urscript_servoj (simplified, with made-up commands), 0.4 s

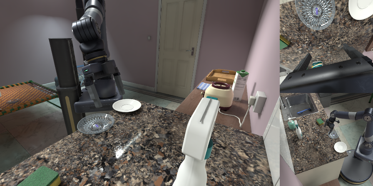R joints 91 23 83 18 61 -57, 111 -482 159, 26 -23 -94, 65 76 0, 110. Torso joints 500. Camera 127 -930 351, 17 91 -38, 98 -19 0
servoj([1.5884, 0.4073, 1.4492, 0.3086, 1.0705, -0.9951])
rq_move(0)
set_torso([0.500])

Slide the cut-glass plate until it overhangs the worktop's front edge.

servoj([1.5868, 0.4062, 1.4434, 0.3082, 1.0766, -0.9917])
